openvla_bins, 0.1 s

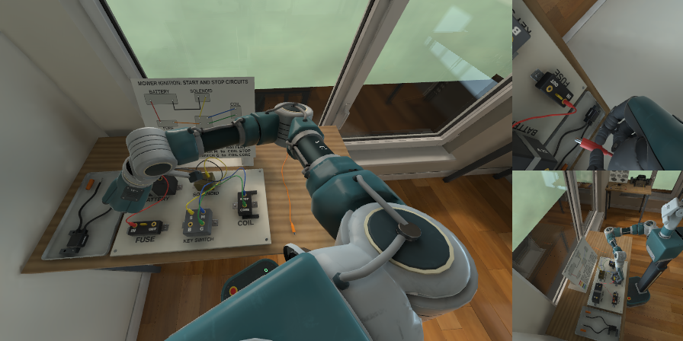R -331 56 462, -62 -8 78, -28 95 -13, 0, tips 17 36 106, 19 57 108, 7 45 63, -10 43 56, -22 41 52. Base. Head -29 57. Camera 645, 0 -54 -84

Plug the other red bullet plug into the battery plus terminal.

109 119 136 129 119 142 0 128 128 128 128 128 128 128 128 128 128 128 128 128 128 128 128 128 128 128 128
